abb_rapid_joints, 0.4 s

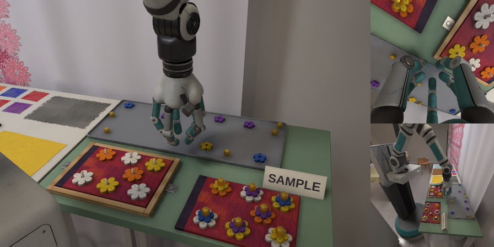R joints -7 32 116 1 33 -82, 525 59 71, -1 0 -100, 3 100 0, 30, tips 0 -23 146, 22 -7 145, 13 18 145, -13 18 145, -22 -7 145. Torso joints 696. Base. Camera 65 -366 491, 63 56 -53, 65 -76 -3
MoveAbsJ [-6.9,31.6,115.8,0.7,33.0,-82.1], vmax, fine, tool0;
g_MoveTo 29.6;
Set_thumb [0.0,-23.4,145.9];
Set_index [22.4,-7.1,145.0];
Set_middle [13.1,18.4,145.3];
Set_ring [-13.0,18.2,145.0];
Set_little [-22.1,-7.2,145.2];
Set_torso [695.7];
Set_base [0.0,0.0,0.0];

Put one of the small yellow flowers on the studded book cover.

MoveAbsJ [-4.2,41.2,102.7,0.1,36.1,-96.7], vmax, fine, tool0;
g_MoveTo 31.5;
Set_thumb [0.0,-23.5,147.0];
Set_index [23.5,-7.7,146.5];
Set_middle [14.1,19.4,146.5];
Set_ring [-14.0,20.1,146.2];
Set_little [-23.1,-7.2,146.3];
Set_base [-0.2,0.0,0.0];
